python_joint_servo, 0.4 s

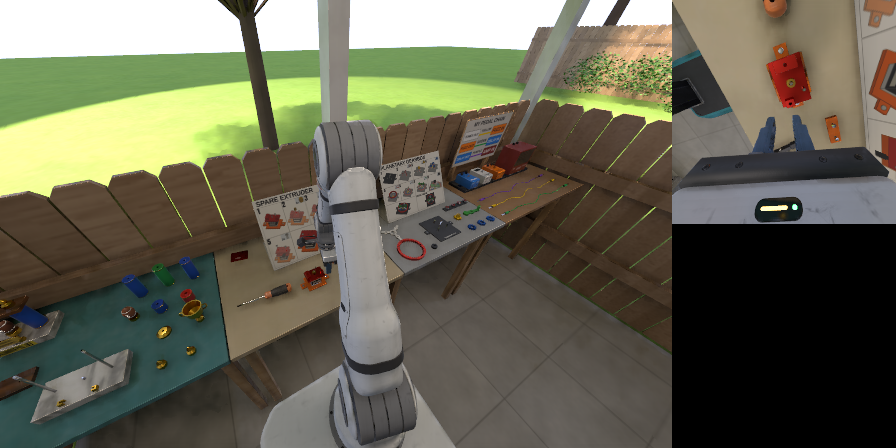R joints 16 31 120 1 30 88, 490 -118 94, -1 1 -100, 97 -25 -1, 24. Torso joints 507. Base. Camera -2 110 768, 67 -36 -65, -47 -88 0
arm.servo_j([0.273, 0.535, 2.101, 0.020, 0.517, 1.528])
arm.gripper.move(0.024)
torso.move(0.507)
base.move(0.000, 0.000, 0.000)

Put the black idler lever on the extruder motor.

arm.servo_j([0.445, 0.559, 2.142, 0.003, 0.452, 2.051])
